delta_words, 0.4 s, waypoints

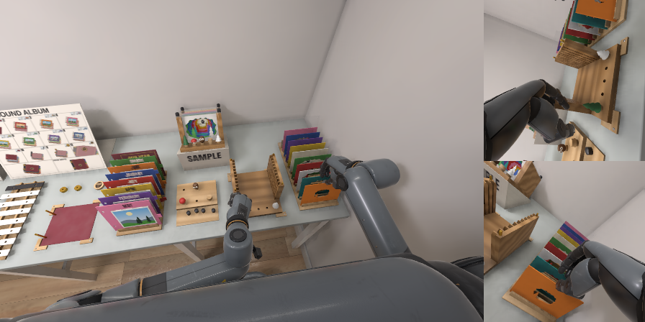R 308 609 351, -1 100 0, -14 0 99, 13, tips 17 32 124, 25 62 125, 6 62 125, -13 40 67. L -28 667 267, -41 82 40, -45 20 -87, 17, tips 16 -23 124, 26 -70 125, 6 -44 74, -13 -40 66. Base. Head -8 55. Camera 776, 0 82 57, 100 0 0

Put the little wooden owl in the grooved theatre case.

R left 1 up 1 tipaway 0t500500500i500500500m500500500r500500501 L left 85 up 9 away 17 tipnear 12 cw 3 tipright 11 open 1t500500500i499500500m500500500r500500500 B500500500
